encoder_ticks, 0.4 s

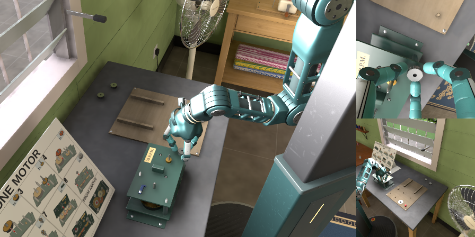R joints -84 -14 128 -24 -81 -144, 151 270 97, 0 -1 -100, -71 -71 1, 31, tips 0 -24 153, 21 12 152, -21 12 152. Torso joints 751. Base. Camera -434 617 892, 63 -34 -70, -40 -91 9
1093,1889,3499,1775,1126,409,31,0,-24,153,21,12,152,-21,12,152,751,0,0,2048

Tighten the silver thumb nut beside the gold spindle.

1123,1872,3508,1847,1184,300,21,0,-18,153,16,10,152,-16,10,152,751,0,0,2048
